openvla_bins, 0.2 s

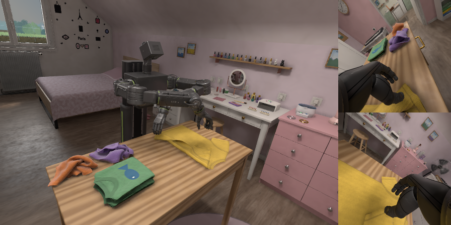R 196 85 1045, -8 92 38, 89 -10 44, 36, tips 13 15 105, 18 63 106, 4 64 105, -11 64 102, -23 66 92. L -77 118 1121, -8 92 38, 39 -32 87, 31, tips 13 -18 104, 17 -61 105, 4 -62 105, -11 -61 102, -23 -63 92. Base. Camera 1387, 8 -92 -37

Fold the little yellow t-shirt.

128 128 128 128 128 128 115 128 128 128 128 128 128 128 128 128 128 128 128 128 128 128 130 132 129 129 120 125 72 128 129 129 128 128 128 127 128 128 128 128 128 128 128 128 128 128 128
